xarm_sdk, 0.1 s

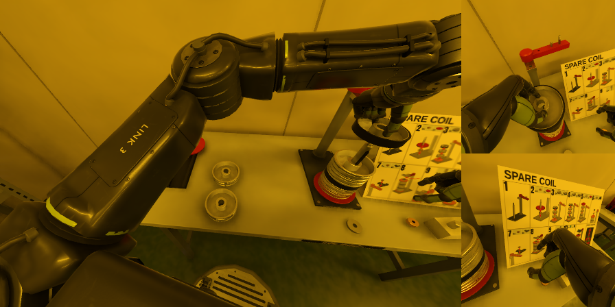R 477 -424 133, 27 31 -91, 88 -47 10, 29, tips 15 16 124, 15 77 126, 6 43 74, -10 41 66, -22 40 59. L 502 -236 294, 9 -41 -91, -97 -22 1, 17, tips 16 -24 124, 16 -68 125, 7 -45 63, -10 -43 56, -22 -42 50. Base. Head 17 45. Camera 99 19 514, 67 21 -71, 30 -95 0
right.set_servo_cartesian([476.9, -423.8, 133.5, 173.8, -23.3, 64.2])
right.set_gripper_position(256)
right.move_thumb(15.0, 16.3, 124.5)
right.move_index(14.9, 77.1, 125.6)
right.move_middle(6.5, 43.3, 74.0)
right.move_ring(-9.8, 40.6, 66.4)
right.move_little(-21.8, 39.5, 59.1)
left.set_servo_cartesian([502.2, -236.2, 294.3, 179.7, -24.8, -76.9])
left.set_gripper_position(153)
left.move_thumb(15.5, -24.3, 124.0)
left.move_index(15.6, -68.5, 125.4)
left.move_middle(6.5, -44.6, 62.9)
left.move_ring(-10.3, -43.0, 55.9)
left.move_little(-22.0, -41.6, 50.4)
base.move(0.0, 0.0, 0.0)
head.move(17.3, 45.4)

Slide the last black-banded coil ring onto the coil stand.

right.set_servo_cartesian([477.0, -422.5, 134.3, 173.8, -23.3, 64.3])
right.set_gripper_position(254)
right.move_thumb(15.3, 16.2, 124.4)
right.move_index(14.9, 77.0, 125.6)
right.move_middle(6.5, 43.4, 73.2)
right.move_ring(-9.8, 40.6, 66.6)
right.move_little(-21.6, 39.5, 59.2)
left.set_servo_cartesian([505.2, -243.3, 275.1, 179.8, -25.3, -76.5])
left.set_gripper_position(20)
left.move_thumb(17.3, -44.5, 118.4)
left.move_index(18.3, -47.8, 119.2)
left.move_middle(6.5, -44.6, 62.8)
left.move_ring(-10.7, -42.4, 55.7)
left.move_little(-21.6, -41.6, 50.3)
base.move(0.0, -0.1, 0.0)
